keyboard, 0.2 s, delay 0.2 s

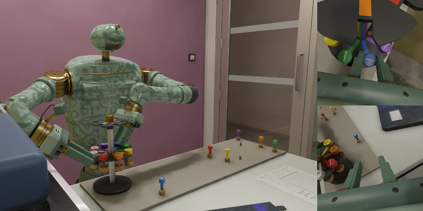R -196 267 685, 77 60 23, 28 1 -96, 36. L -154 302 938, -39 79 -48, -77 0 63, 27. Base. Camera 458, 0 18 98, 100 1 0

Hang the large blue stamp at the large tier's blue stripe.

L> f1 w1 z15
